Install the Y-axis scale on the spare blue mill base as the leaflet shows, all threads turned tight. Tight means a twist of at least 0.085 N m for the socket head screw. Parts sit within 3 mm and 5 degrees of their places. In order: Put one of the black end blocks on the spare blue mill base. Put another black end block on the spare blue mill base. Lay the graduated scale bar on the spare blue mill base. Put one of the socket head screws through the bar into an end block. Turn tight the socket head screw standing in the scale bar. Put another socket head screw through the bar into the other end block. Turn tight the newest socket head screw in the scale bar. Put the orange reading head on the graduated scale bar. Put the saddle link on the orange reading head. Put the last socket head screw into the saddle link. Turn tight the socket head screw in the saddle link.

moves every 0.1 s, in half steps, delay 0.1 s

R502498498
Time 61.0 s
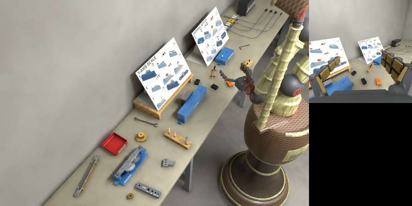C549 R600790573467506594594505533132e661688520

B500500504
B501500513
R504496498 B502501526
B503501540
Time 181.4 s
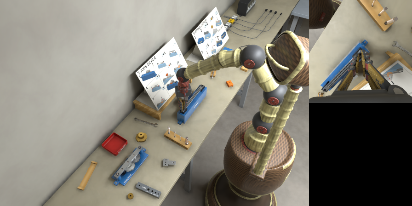C549 R526837539500600500400500504007e602706498

R508498499500626502500
R508498499500626502500
R506498497500626502500
R506498497498626502500
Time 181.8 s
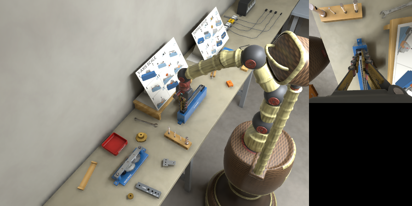C549 R527837538500600500431500572007e602706497

R505498494498626502500
R505498494500618502518
R502496496500578500500
R504494500
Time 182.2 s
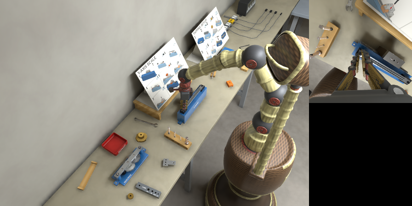C549 R528837537500600501517499598007e603706497

R504494500
R504494500
hold
hold
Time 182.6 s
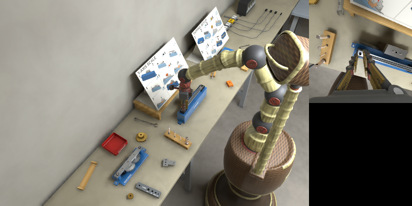C549 R528836537500600500523500597025e603706497

hold
hold
hold
R502496504500452500500
R501496506500404500500
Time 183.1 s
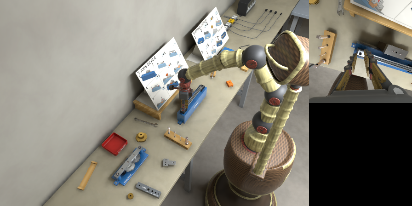C549 R528836537500600500523500597026e603706497

R501496508502376500500
R501498506502374498500
R501496506502374498500
R498496504500374498500
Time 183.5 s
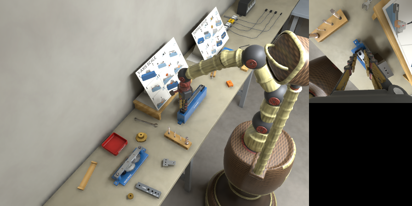C549 R527836538500600501451499587025e603706497

R498496504500374500500
R498498504500374500500
R498498502500374498500
R496498500502374498500
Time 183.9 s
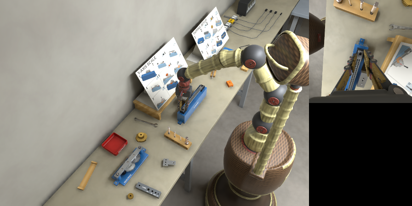C549 R526836539500600500400500508025e602706498

R494498497502374500500
R496496498500374500500
R498496496500374498500
R498496496502374498500
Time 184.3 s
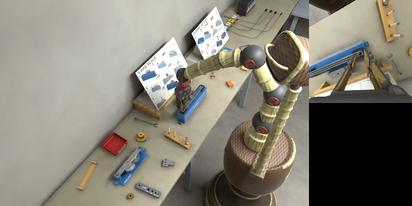C549 R525836538500600500423500437025e601706498

R501498494502374500500
R503498494500376500500
R505498494500376498500
R505496494502374498500
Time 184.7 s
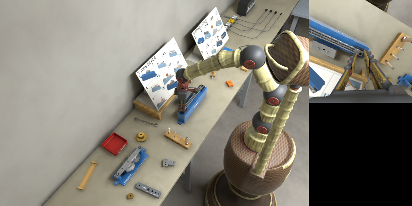C549 R525836537500600500509500400025e601706497

R505496494502374500500
R507496495500374500500
R508498497500374498500
R508500499500374498474
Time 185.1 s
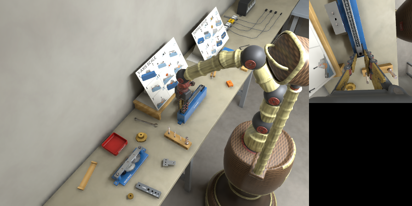C549 R525836536500600500582500443025e602706497

R510500499502374500500
R510500501502382500500
R508498501500422500500
R504498500500468500500
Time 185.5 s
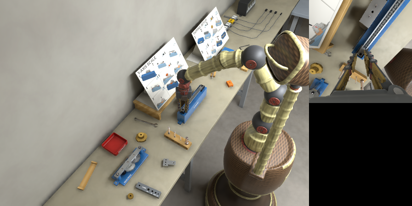C549 R526837536500600500599500514025e603706496

hold
hold
hold
R502496500500500500500
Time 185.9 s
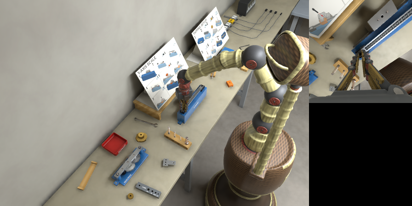C549 R527837536500600500596500528008e603706496

hold
hold
hold
hold
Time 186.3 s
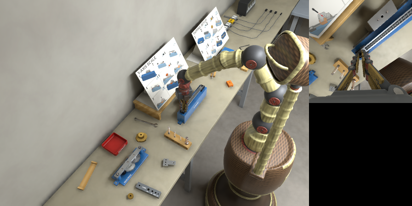C549 R527837536500600500596500528007e603706496

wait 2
R498496500500548500500
R496496500500596502500
R494496501498624502500
R496496504498626504500
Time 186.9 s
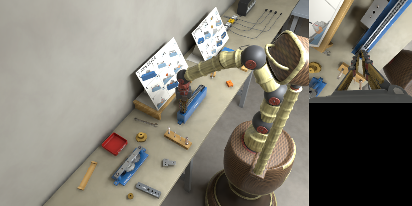C549 R526837536501600501600499498007e602706496

R496496504498626502500
R495496506500626502500
R497496506500626502500
R499496506500626502500
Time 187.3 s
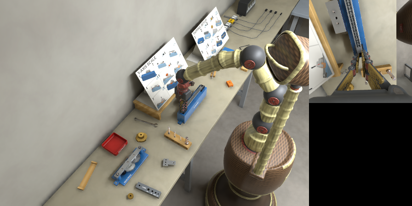C549 R525837536501600500554500416007e601706497

R501496508500626502500
R501496508500626502500
R503496506500626502500
R505496507500626502500
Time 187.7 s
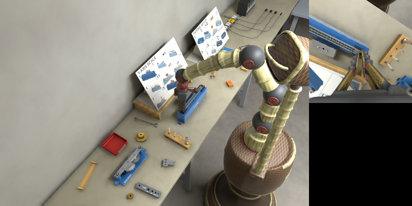C549 R525837538501600500470501405007e600707498

R505496507500626504500
R508496505500626504500
R508496503500626502500
R508498503498626502500
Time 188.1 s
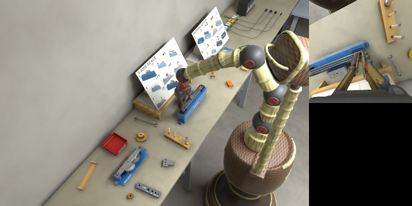C549 R525837539500600500412500452007e601706498

R508498501498626502500
R508498499500626502500
R508498497500626502500
R506498497500626502500
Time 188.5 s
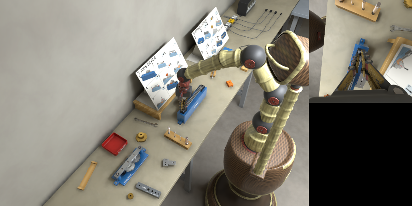C549 R527837539500600500407500536007e602706498

R507498495498626502500
R505498494498626502500
R503498494498626502500
R503498494500618502518
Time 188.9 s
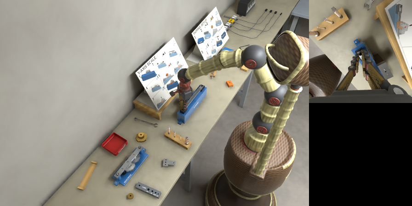C549 R528837538500600500468500595007e602706497

R502496496500578502500
R502494498
R502494500
R504494500500500500500
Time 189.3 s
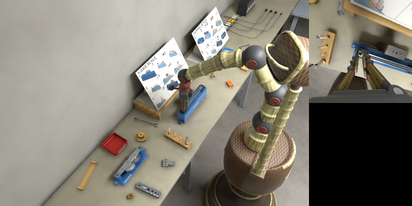C549 R527837537500600500523500597014e603706497

R504496500
hold
hold
hold
hold
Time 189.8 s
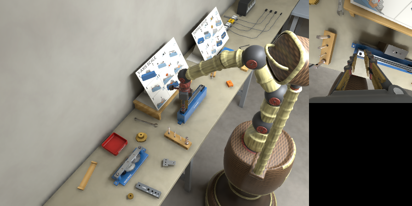C549 R528836537500600500523499597026e603706496

R504496504500452500500
R503496506500404500500
R501496508500376500500
R501498506500374498500
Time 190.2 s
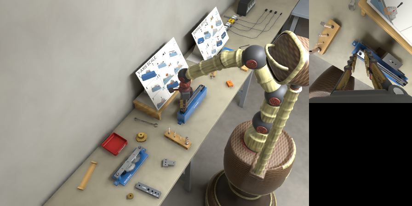C549 R528836538500600500472500596026e603706497

R499498506502374498500
R498498504502374500500
R498496504500374500500
R498496504500374498500
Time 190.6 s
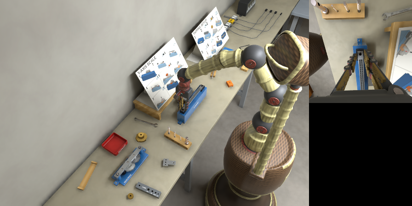C549 R527837539500600500408500540026e602706497

R496496504502374498500
R496498500502374500500
R496498498500374500500
R498496498500374498500
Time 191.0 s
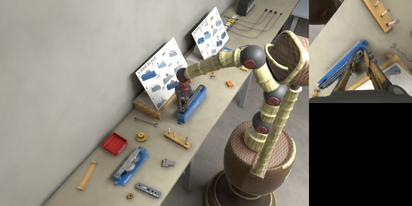C549 R526837539500600500406500465026e602706498

R496496498500374498500
R498498496502374500500
R501498494500374500500
R503496492502374498500
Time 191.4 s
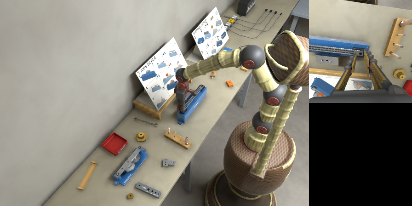C549 R525837538500600500477500403026e601706497

R503496494502374498500
R505498494500374500500
R507498495500374500500
R507498495500376500500
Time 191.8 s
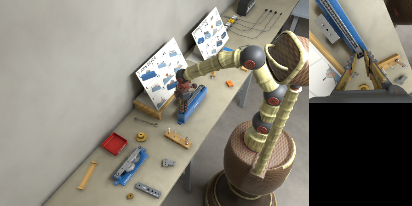C549 R525837536500600500551500414026e601706497

R508498497502374498500
R508498499502374498474
R510498499502374500500
R510500499500382500500
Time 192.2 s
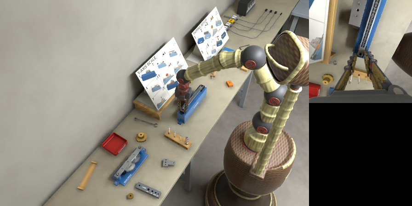C549 R526837536500600500600500494025e602706496

R508500501500422500500
hold
hold
R502496500500500500500
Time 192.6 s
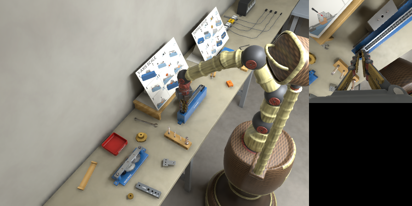C549 R527837536500600500596500529008e602706496

hold
hold
hold
R500498500500550500500
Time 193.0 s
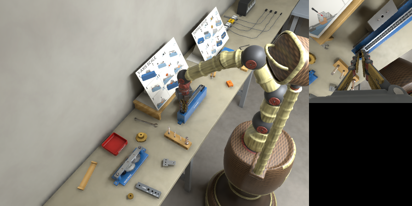C549 R527837536500600500596500529008e602706496

R498498502500598502500
R496498502500624502500
R496498504498624502500
R497498506498626502500
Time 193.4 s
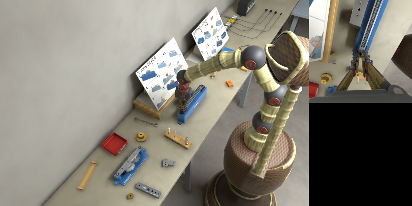C549 R525837536500600500590500456007e601706497

R497498506498626502500
R499498506500626502500
R499498508500626502500
R501498508500626502500
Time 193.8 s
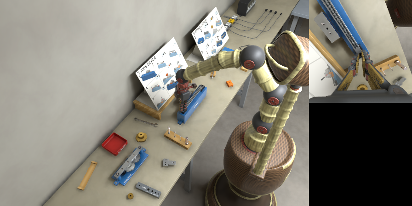C549 R525837537500600500534500406007e601707497

R503498508500626502500
R505498507500626502500
R505498507500626502500
R507498507500626502500
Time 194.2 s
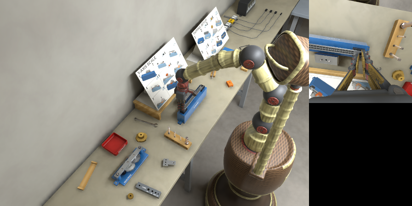C549 R525837538500600500441500419007e601707498

R508498505500626502500
R510498503500626502500
R510498503500626502500
R510498501498626502500
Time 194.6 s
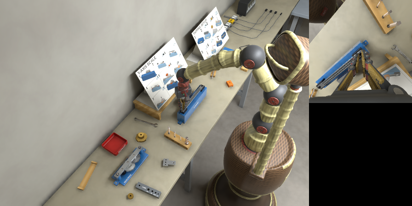C549 R526837539500600500401500483007e601707498

R510498499498626502500
R508498499498626502500
R508498497500626500500
R507498495500626500500
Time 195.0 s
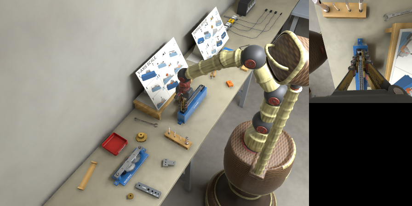C549 R527837538500600500431500572007e602706497

R505498494500626502500
R505498494498626502500
R503498494498618502518
R502496496498578502500
